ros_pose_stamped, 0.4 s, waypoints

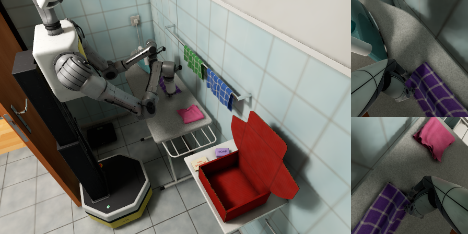R 573 88 55, -3 71 -71, -3 -71 -70, 1, tips 17 43 134, 25 60 135, 6 60 135, -11 60 132. L 570 286 54, -3 -71 -71, 2 -71 71, 1, tips 17 -43 133, 24 -60 135, 7 -60 135, -11 -61 131. Base. Camera 183 -1079 999, 24 67 -70, 92 -39 -6
right_pose: {position: {x: 0.5730, y: 0.0877, z: 0.0554}, orientation: {x: -0.924, y: 0.011, z: 0.018, w: 0.382}}
right_gripper: {position: 0.0009}
right_thumb: {thumb_x: 0.0173, thumb_y: 0.0431, thumb_z: 0.1337}
right_index: {index_x: 0.0246, index_y: 0.0600, index_z: 0.1352}
right_middle: {middle_x: 0.0060, middle_y: 0.0605, middle_z: 0.1352}
right_ring: {ring_x: -0.0111, ring_y: 0.0599, ring_z: 0.1315}
left_pose: {position: {x: 0.5701, y: 0.2863, z: 0.0544}, orientation: {x: 0.924, y: 0.005, z: -0.019, w: 0.382}}
left_gripper: {position: 0.0006}
left_thumb: {thumb_x: 0.0174, thumb_y: -0.0432, thumb_z: 0.1335}
left_index: {index_x: 0.0245, index_y: -0.0599, index_z: 0.1353}
left_middle: {middle_x: 0.0066, middle_y: -0.0601, middle_z: 0.1349}
left_ring: {ring_x: -0.0113, ring_y: -0.0607, ring_z: 0.1313}
base: {forward: 0.0000, left: 0.0000, turn_left: 0.000}

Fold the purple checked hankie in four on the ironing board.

right_pose: {position: {x: 0.5729, y: 0.0878, z: 0.0564}, orientation: {x: -0.924, y: 0.011, z: 0.018, w: 0.381}}
right_gripper: {position: 0.0111}
right_thumb: {thumb_x: 0.0159, thumb_y: 0.0373, thumb_z: 0.1351}
right_index: {index_x: 0.0249, index_y: 0.0646, index_z: 0.1358}
right_middle: {middle_x: 0.0063, middle_y: 0.0640, middle_z: 0.1355}
right_ring: {ring_x: -0.0111, ring_y: 0.0644, ring_z: 0.1315}
left_pose: {position: {x: 0.5698, y: 0.2867, z: 0.0557}, orientation: {x: 0.924, y: 0.005, z: -0.019, w: 0.382}}
left_gripper: {position: 0.0111}
left_thumb: {thumb_x: 0.0158, thumb_y: -0.0369, thumb_z: 0.1340}
left_index: {index_x: 0.0245, index_y: -0.0648, index_z: 0.1354}
left_middle: {middle_x: 0.0066, middle_y: -0.0647, middle_z: 0.1354}
left_ring: {ring_x: -0.0113, ring_y: -0.0645, ring_z: 0.1313}
